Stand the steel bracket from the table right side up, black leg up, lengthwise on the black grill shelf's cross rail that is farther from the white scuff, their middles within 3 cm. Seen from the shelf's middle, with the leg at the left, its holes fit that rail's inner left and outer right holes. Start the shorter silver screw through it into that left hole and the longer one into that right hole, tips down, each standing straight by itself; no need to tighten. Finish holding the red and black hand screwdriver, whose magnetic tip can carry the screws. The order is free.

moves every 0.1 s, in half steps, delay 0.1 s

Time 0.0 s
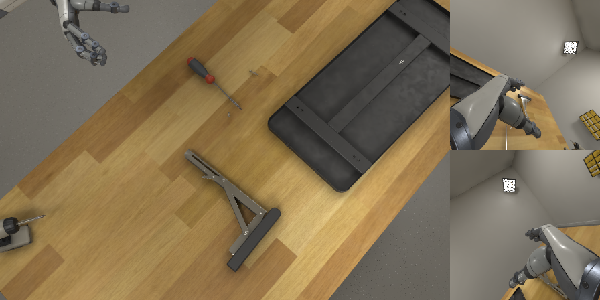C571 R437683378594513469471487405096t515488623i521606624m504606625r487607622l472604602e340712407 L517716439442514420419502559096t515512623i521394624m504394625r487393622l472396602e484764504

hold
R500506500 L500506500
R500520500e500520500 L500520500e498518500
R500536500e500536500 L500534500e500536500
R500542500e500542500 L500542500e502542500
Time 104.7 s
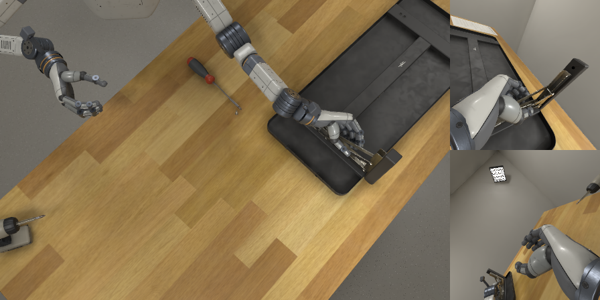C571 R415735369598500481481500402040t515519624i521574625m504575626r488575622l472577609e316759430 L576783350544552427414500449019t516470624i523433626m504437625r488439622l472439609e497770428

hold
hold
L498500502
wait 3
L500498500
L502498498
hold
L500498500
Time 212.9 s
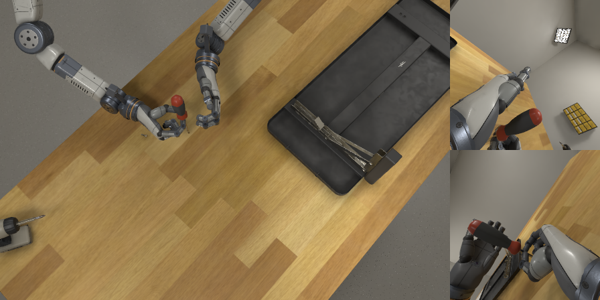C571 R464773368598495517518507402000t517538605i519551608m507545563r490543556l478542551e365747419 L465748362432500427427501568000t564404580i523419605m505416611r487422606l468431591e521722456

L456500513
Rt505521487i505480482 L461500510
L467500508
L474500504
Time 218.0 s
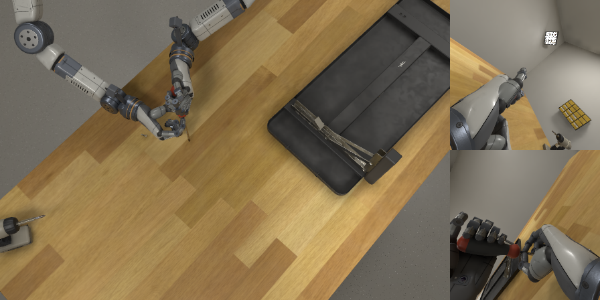C571 R464773368598494517518507402000t517536606i519551608m507543571r490541563l479540556e365747419 L450746366431499427428512568000t555400578i522451576m505450580r488449583l470443583e517729451

Li500501496m500501496r500502497l500502499
Lm500501496r500502497
Rt503505497m500500499 Lm500501496r500502497
Li501501496m500501495r500502497l501501499
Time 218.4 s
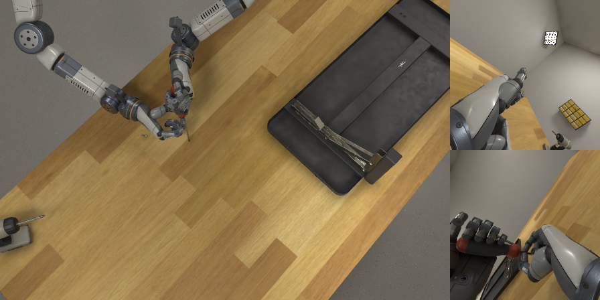C571 R464773368598494517518507402000t517536606i519552608m507543571r490541563l479540556e365747419 L450746366431499427428512568000t555400578i522453575m505452579r488451581l470445583e517729451

Rt503507497i501495497r500500499 Lr500502497l501501499
Rt502505498i501496498 Lm500501495r500501496
Rt501502499i500499499r500500499 Li500500496r500501496l500501499
Rt500499500i500501500r500500501 Li500500496r500501496
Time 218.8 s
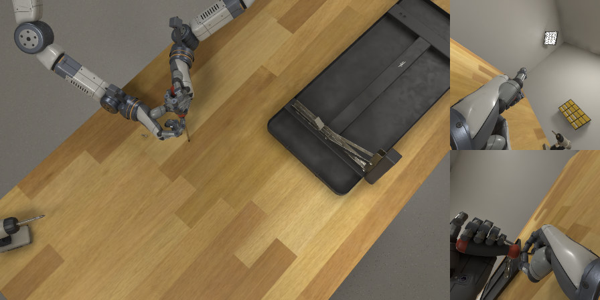C571 R464773368598494517518507402000t517536606i520551608m507543570r490541562l479540556e365747419 L450746366431499427428513568000t555400578i522454574m505455578r488453580l471446582e517729451

Rt500497500i499504500r500500501 Li500500496m500500495l500501499
Rt500495501i499506500 Li500500496m500500495r500501497l500501499
Rt500490499i498515500m500500502r500500502l500500501 Lm500500495r500501497
Rt500488499l500500502 Li500500495m500500495r500501497l500501499
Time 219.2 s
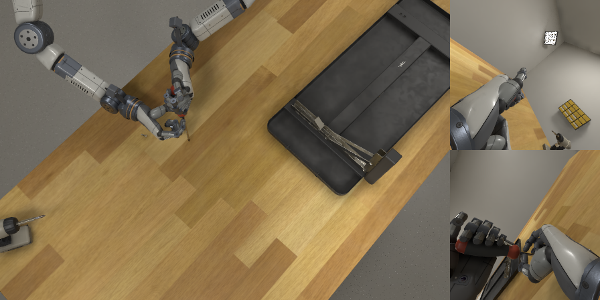C571 R464773368598494517517508402001t517533606i519555607m507543570r490541563l479540556e365747419 L450746366431499427428513568000t555400578i522455573m505456577r488454579l470447581e517729451

Rt500488500m500500502r500500502 Lt502501500m500500495r500501496
Rt501498501m500500503r500500502l500500502 Lt505502501m500500495l500501498
Rt501504500 Lt507503501i500500495m500500495r500501496
Rt500506500l500499501 Lm500500494l500501498
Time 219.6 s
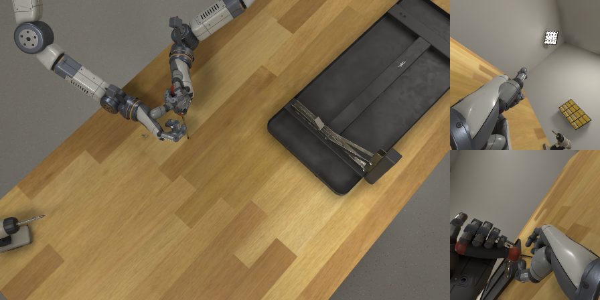C571 R464773368598494517518508402020t517520606i517567607m507543573r490541565l479540558e365747419 L450746366431499427428512568000t557401578i522457572m505457576r488456578l470448581e517729451

Lr500501496
Ll500501498
Li500500495m500500494r500501496
Ll500501498
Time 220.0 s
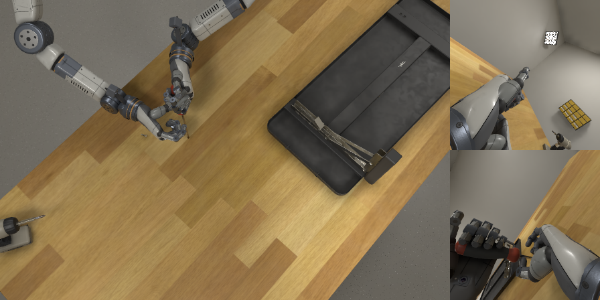C571 R464773368598494517518508402015t517526606i517568607m507543574r490541566l478539559e365747419 L450746366432499427428512568000t562403579i522458571m505458575r488457577l470449579e517729451

R500500500 Lr500501496
Li501499495m501499494l500501498
R498500498t500501500 Lr500501496
R481500497
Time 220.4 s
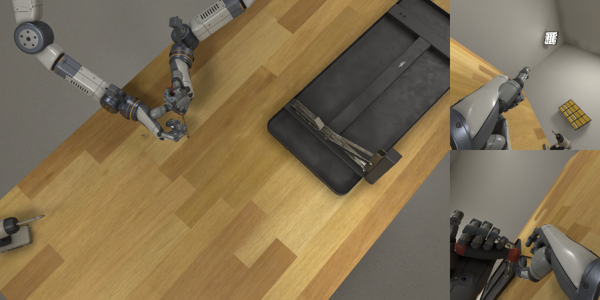C571 R464773368598494517518508402015t517526606i517568607m507543574r490541566l478539559e365747419 L450746366431499427428512568000t562403579i522459570m505460574r488459576l470451578e517729451

R464502494 Li500499495m500499494l501501498
R454502491t501502499 L500500500500498500500t502501501r500500496
R458502493 Lm500499494r500500496
R475500496 Li500499495m500499494r500500496l500501498
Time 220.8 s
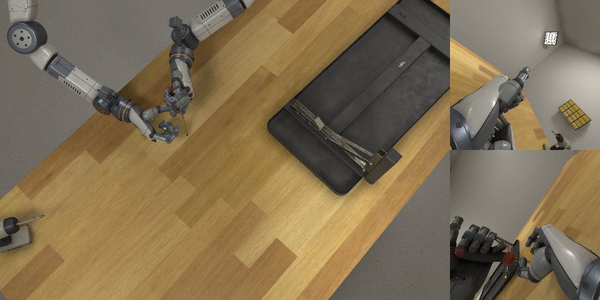C571 R458773367598494517517508402014t517526606i517568607m507543574r490541566l478539559e360746418 L450746366432499427427512568000t563403579i522460570m505461573r488460574l471452577e516730451

Rt500499500 Lr500500496
Lm500499494r500500496
Li500499495r500500496l500501498
R498502500498498502500t500501500 L500498500m500498494r500500496
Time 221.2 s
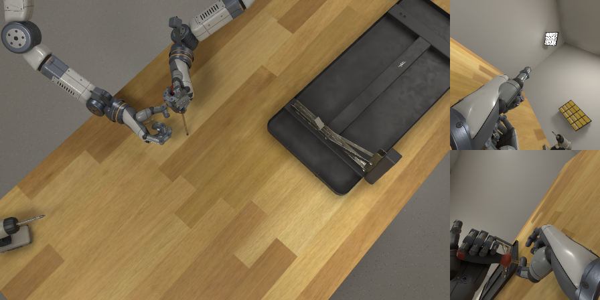C571 R455773367598494517518508402014t517526606i517568607m507543574r490541566l478539559e357746418 L450746366432498427427512567000t565405580i522460569m505462572r488462573l471453577e516730451

R488504502494496513500t500501500i500499500 L500492502r500500496
R478504504488496526500t499500500 L500484502i501499495m501498494r500500496l500501498
R477504506487494533500t500502499i500497499m500500499r500500499 L505484503500502502500r500500496
R477506506487492535500t500500501i500500501m499500500r500499500 L509488507499502506500i500498494
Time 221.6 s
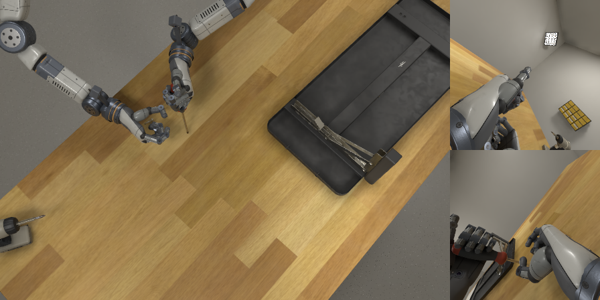C571 R452774367598505519519505402013t517527606i517567607m507543574r490541566l478539559e353743417 L450744367432498427427512567000t565405580i522461568m505463571r488463572l471454576e517729451

R479506506487492533500t500502499i500498499m499500499 L512492510498502511500m500498494r500500495l500501498e507488507
R479504506487494533500t500500501i500500501m500500501 L514496512498502511500i500498494
R479506506487494533500t500501500 L514496512498502511500m500498494
R479508506487492533500 L514496512498502511500m500498493r500500495l500501498
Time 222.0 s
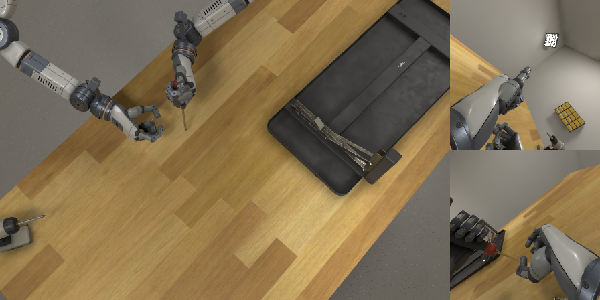C571 R447777368592532522523501403011t517528606i517565607m506543574r490540566l478539559e346736415 L452742369431493428428509568000t565405580i522462568m505463570r488464571l471456575e519726453

R481508507485492533500i500499500 L514496512498502511500
R483508509487492533500 L514496512498504511500i500498494
R485510509487494535500t501503499i501497498m500500499r500501499 L514496512498504512500l500501498
R485510509487494535500t500501500i500499500r500501500 L514496512500502510500r500499495
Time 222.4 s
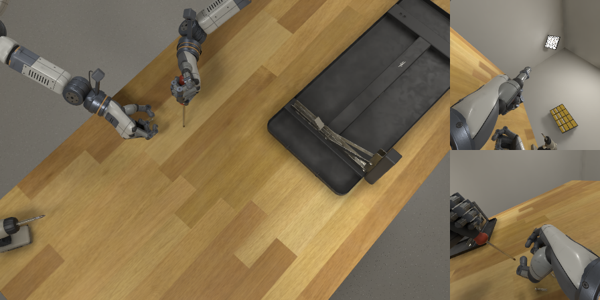C571 R442779370580556523529498404011t517528606i517565608m507543575r490540566l478539559e342728412 L455741371430486430429504570000t565405580i522462567m505464569r488465570l471457574e520725456

R487512508487492533500 L514496512500502510500m501498493
R489512508487492533500r500500501 L514496512498502511500r500499495
R492512511487492533500m500500501 L514496512498502511500l500501498
R492514511487494533500 L514496512498502512500i501498494r500499495
